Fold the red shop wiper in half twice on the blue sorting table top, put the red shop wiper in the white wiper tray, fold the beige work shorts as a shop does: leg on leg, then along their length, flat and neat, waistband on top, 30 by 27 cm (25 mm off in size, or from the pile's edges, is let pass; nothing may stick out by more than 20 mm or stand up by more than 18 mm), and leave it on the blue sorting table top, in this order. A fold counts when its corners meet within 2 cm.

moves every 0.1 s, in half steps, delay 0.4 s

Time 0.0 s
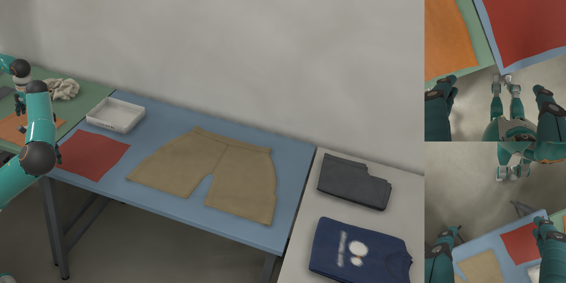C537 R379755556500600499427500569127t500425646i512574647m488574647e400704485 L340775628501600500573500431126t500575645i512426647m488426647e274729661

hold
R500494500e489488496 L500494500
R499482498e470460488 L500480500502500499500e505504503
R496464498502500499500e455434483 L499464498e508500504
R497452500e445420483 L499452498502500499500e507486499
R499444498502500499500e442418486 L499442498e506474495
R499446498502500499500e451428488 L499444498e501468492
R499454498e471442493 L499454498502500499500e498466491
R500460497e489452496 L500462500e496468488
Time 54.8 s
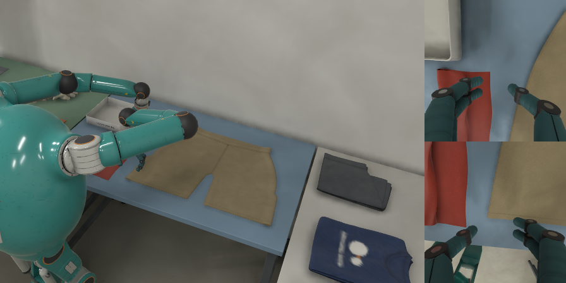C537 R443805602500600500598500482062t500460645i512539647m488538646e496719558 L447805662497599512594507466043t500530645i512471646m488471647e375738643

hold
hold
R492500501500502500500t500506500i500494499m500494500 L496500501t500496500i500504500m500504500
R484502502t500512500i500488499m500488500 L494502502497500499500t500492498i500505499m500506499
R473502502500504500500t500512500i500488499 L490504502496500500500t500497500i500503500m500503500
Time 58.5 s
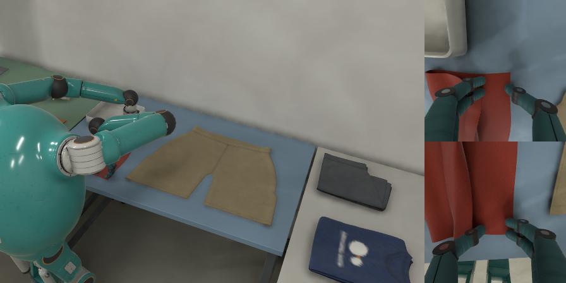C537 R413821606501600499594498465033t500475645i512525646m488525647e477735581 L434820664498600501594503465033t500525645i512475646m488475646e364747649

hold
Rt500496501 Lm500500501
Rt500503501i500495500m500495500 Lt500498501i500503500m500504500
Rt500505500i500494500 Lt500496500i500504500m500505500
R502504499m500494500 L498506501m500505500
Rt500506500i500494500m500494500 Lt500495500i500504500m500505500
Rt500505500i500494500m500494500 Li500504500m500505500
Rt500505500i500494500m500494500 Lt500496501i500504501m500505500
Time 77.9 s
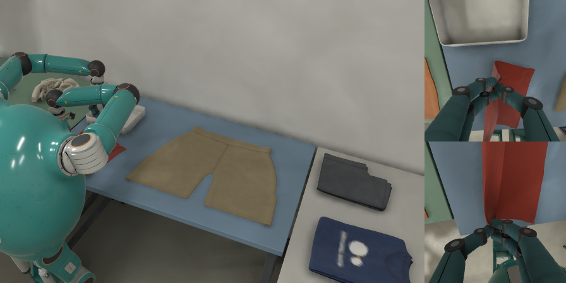C537 R373799615500600500589500454000t500489645i512501645m488499645e443721600 L402792667500600500589500454000t500507645i512494647m488502644e327732663

R511508489500502500500 L518510486
R512510491e509496494 L518512486
R512510491 L517514489500502500500
R512510491 L517514489
R511514489500502500500 L515518488
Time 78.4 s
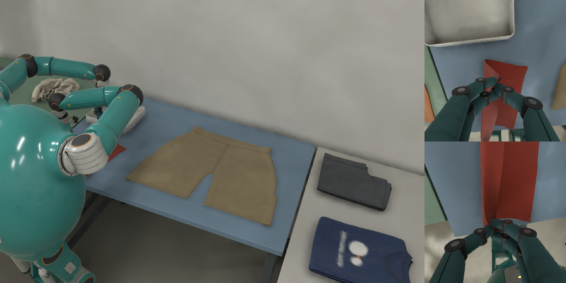C537 R376801612500600500587500451000t500489645i512501645m488499645e446722599 L408794663500600500587500451000t500507645i512494647m488502644e333733662

R510510494 L515514490
R510508494 L514512492
R509508494 L510512494
R507508495 L508510493500502500500
R505506496 L505508496
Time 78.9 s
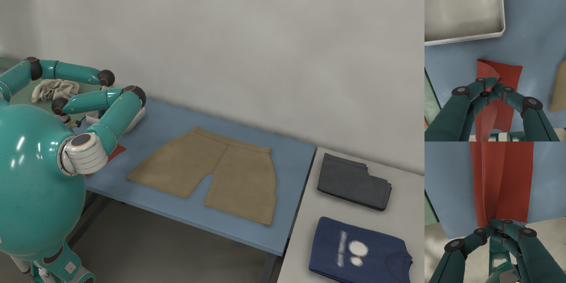C537 R379804610500600500587500450000t500489645i512501645m488499645e449722598 L412798660500600500587500450000t500507645i512494647m488502644e338736661

R504504499 L504506499
R502502499 L502504499
R502502499
hold
R500500500
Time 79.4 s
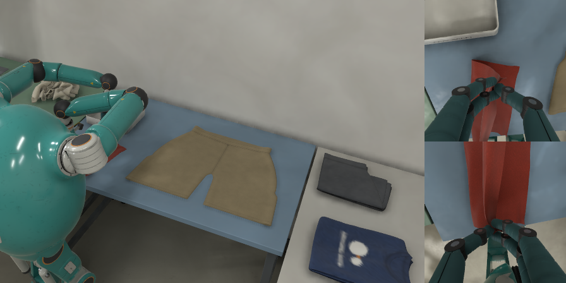C537 R381806609500600500587500450000t500489645i512501645m488499645e450723597 L415800659500600500586500450000t500507645i512494647m488502644e340737660

hold
hold
hold
hold
hold
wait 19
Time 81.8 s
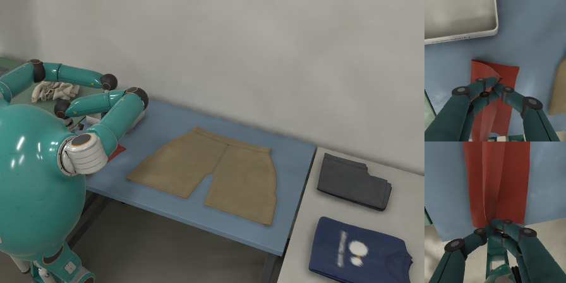C537 R381806609500600500587500450000t500489645i512501645m488499645e451723597 L415801659500600500586500450000t500507645i512494647m488502644e340737660

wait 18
R502500499 L504502499
R504502499 L506506498
R505504496 L507508495
R507506495 L508510493
R510508494500502500500 L512514493
R512510493 L514518492
R510510494 L513518490
R509510494 L513518490501500497500
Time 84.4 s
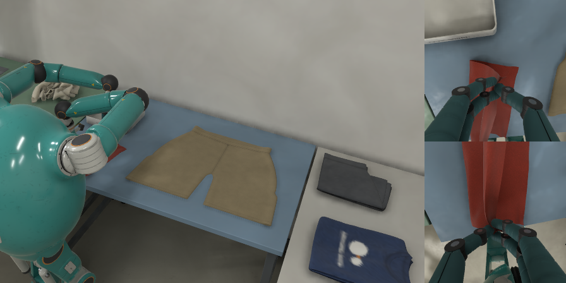C537 R382807608500600500587500450000t500489645i512501645m488499645e452723597 L416802658500600500586500450000t500507645i512494647m488502644e342738660

R509512494 L512518493
R510512494 L512520493
R510514494 L514520492
R509516494 L512520493
R509516494 L510520494
